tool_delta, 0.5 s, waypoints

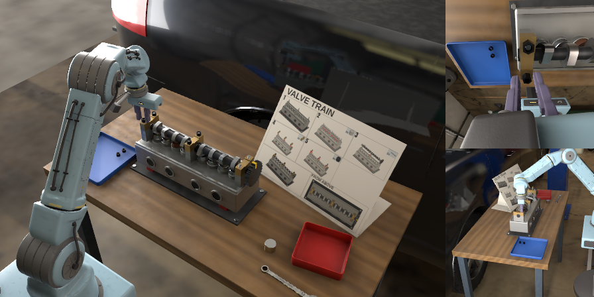R -264 835 1160, 0 100 0, 91 0 -41, 21. Base. Camera 1030, 0 64 77, 100 0 0

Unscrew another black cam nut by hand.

R509506500500500627500 B500500500
